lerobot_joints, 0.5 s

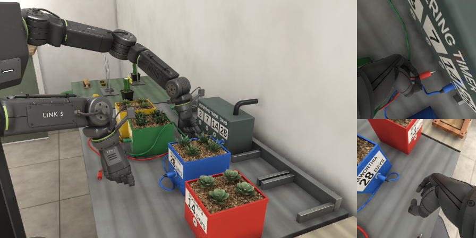R joints 75 17 -98 89 60 -66 135, 518 50 888, -11 61 -79, 61 -58 -53, 11, tips 14 23 91, 15 56 91, 5 37 63, -8 34 55, -18 33 50. L joints 68 58 -94 74 83 -45 163, 598 381 853, 73 -41 -55, 41 -38 83, 0, tips 13 -30 91, 16 -44 92, 6 -38 52, -8 -36 47, -19 -36 43. Torso joints 770. Base. Camera 871 -468 1300, -36 85 -38, 92 39 1
{"right_j1.pos": 75.0, "right_j2.pos": 17.0, "right_j3.pos": -98.3, "right_j4.pos": 88.7, "right_j5.pos": 60.3, "right_j6.pos": -65.8, "right_j7.pos": 135.1, "right_grip.pos": 14, "right_thumb_x.pos": 14.5, "right_thumb_y.pos": 22.8, "right_thumb_z.pos": 90.5, "right_index_x.pos": 14.7, "right_index_y.pos": 56.2, "right_index_z.pos": 91.2, "right_middle_x.pos": 5.3, "right_middle_y.pos": 37.0, "right_middle_z.pos": 62.7, "right_ring_x.pos": -7.9, "right_ring_y.pos": 34.3, "right_ring_z.pos": 55.2, "right_little_x.pos": -17.9, "right_little_y.pos": 32.7, "right_little_z.pos": 49.7, "left_j1.pos": 67.5, "left_j2.pos": 58.3, "left_j3.pos": -93.5, "left_j4.pos": 74.3, "left_j5.pos": 83.3, "left_j6.pos": -44.6, "left_j7.pos": 163.5, "left_grip.pos": 0, "left_thumb_x.pos": 13.2, "left_thumb_y.pos": -30.4, "left_thumb_z.pos": 91.3, "left_index_x.pos": 16.1, "left_index_y.pos": -43.6, "left_index_z.pos": 92.2, "left_middle_x.pos": 5.8, "left_middle_y.pos": -37.6, "left_middle_z.pos": 52.4, "left_ring_x.pos": -8.3, "left_ring_y.pos": -36.5, "left_ring_z.pos": 46.9, "left_little_x.pos": -18.7, "left_little_y.pos": -35.5, "left_little_z.pos": 42.6, "t1.pos": 769.7, "forward.pos": 0.0, "left.pos": 0.0, "turn_left.pos": 0.0}

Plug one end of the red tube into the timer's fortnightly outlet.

{"right_j1.pos": 75.0, "right_j2.pos": 17.0, "right_j3.pos": -98.3, "right_j4.pos": 88.7, "right_j5.pos": 60.3, "right_j6.pos": -65.8, "right_j7.pos": 135.1, "right_grip.pos": 14, "right_thumb_x.pos": 14.7, "right_thumb_y.pos": 22.2, "right_thumb_z.pos": 90.4, "right_index_x.pos": 14.7, "right_index_y.pos": 56.1, "right_index_z.pos": 91.2, "right_middle_x.pos": 5.4, "right_middle_y.pos": 37.0, "right_middle_z.pos": 63.1, "right_ring_x.pos": -8.0, "right_ring_y.pos": 34.3, "right_ring_z.pos": 54.7, "right_little_x.pos": -17.8, "right_little_y.pos": 32.7, "right_little_z.pos": 49.5, "left_j1.pos": 68.2, "left_j2.pos": 56.8, "left_j3.pos": -93.7, "left_j4.pos": 73.5, "left_j5.pos": 80.4, "left_j6.pos": -46.5, "left_j7.pos": 173.0, "left_grip.pos": 1, "left_thumb_x.pos": 16.4, "left_thumb_y.pos": -46.2, "left_thumb_z.pos": 81.8, "left_index_x.pos": 18.9, "left_index_y.pos": -28.7, "left_index_z.pos": 81.9, "left_middle_x.pos": 5.8, "left_middle_y.pos": -37.6, "left_middle_z.pos": 52.5, "left_ring_x.pos": -8.3, "left_ring_y.pos": -36.5, "left_ring_z.pos": 47.0, "left_little_x.pos": -18.3, "left_little_y.pos": -35.5, "left_little_z.pos": 43.1, "t1.pos": 769.7, "forward.pos": 0.0, "left.pos": 0.0, "turn_left.pos": 0.0}
